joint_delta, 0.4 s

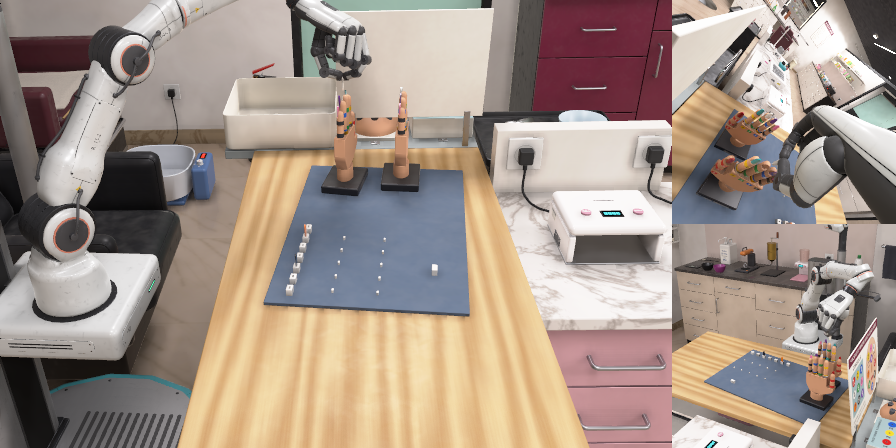R joints -49 28 53 -77 106 23, 604 380 262, 6 -23 -97, 97 -23 11, 0, tips 25 56 154, 28 74 156, 9 64 89, -15 61 80, -31 59 72. Torso joints 334. Base. Camera 724 -1218 823, -8 86 -50, 100 8 -2

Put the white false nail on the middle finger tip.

R498505499494509500501t501511495i501490495m500500500r500501500l501499500
